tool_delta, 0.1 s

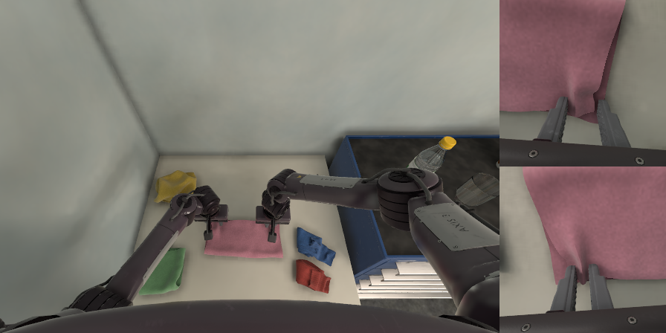R 76 819 323, 0 100 7, -100 0 3, 14. L -128 821 331, 0 100 7, -100 0 2, 34. Base. Head 0 54. Camera 1642, 0 82 58, 100 0 0

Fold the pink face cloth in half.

R500500501500500500500 L500500500500500500499 B500500500
